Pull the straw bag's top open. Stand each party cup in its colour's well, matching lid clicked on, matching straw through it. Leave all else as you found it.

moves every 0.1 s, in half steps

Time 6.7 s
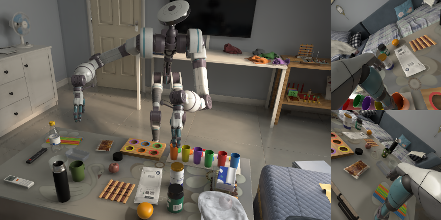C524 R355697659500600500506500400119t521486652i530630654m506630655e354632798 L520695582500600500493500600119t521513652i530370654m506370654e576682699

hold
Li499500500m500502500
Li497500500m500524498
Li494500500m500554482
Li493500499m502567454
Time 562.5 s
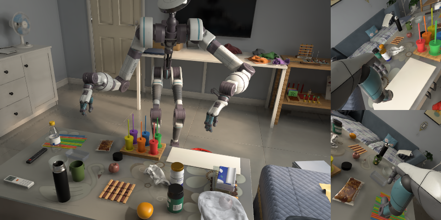C524 R373684644499600493482493402030t524523635i524593637m508554593e408674772 L578681601500600500559500581059t521482653i530402655m506402655e652626718

R532444551 L512484526
R533444549 L512482526
R532446551 L512484526
R533446549 L511486523
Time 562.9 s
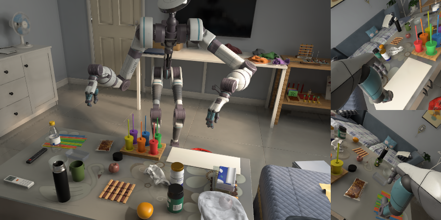C524 R380672655499600492482492402031t524523635i524594637m508554593e409674779 L581677606500600500559500581060t521482653i530402655m506402655e656623722

R533448549 L506490517
R531450543e501498515 L504492512
R522464534
R514476520
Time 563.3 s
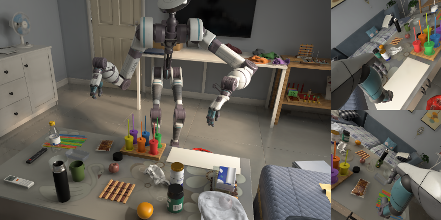C524 R386663663499600493482493402031t524523635i524594637m508554593e410674784 L581676609500600500559500581060t521482653i530402655m506402655e658622724

R507490509
hold
R500500500
hold
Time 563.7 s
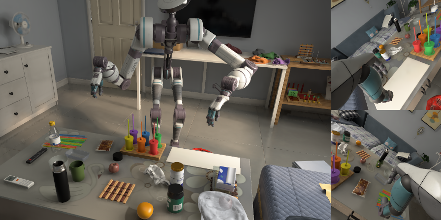C524 R387662664499600493482493402031t524523635i524594637m508554593e409673784 L581676608500600500559500581060t521482653i530402655m506402655e658622724

hold
hold
hold
hold
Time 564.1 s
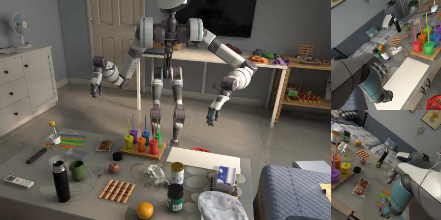C524 R387662664499600493482493402031t524523635i524594637m508554593e409673784 L581676608500600500559500581060t521482653i530402655m506402655e658622724

hold
hold
hold
